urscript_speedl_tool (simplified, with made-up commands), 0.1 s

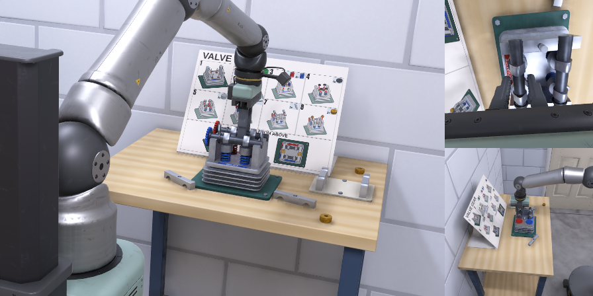R 85 423 1519, 0 100 0, -27 0 -96, 25. Camera 545, 2 29 96, 100 -8 0

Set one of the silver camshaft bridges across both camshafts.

speedl(in_tool([-0.002, -0.002, -0.071, 0.00, 0.00, 0.00]), a=5)
rq_move(180)
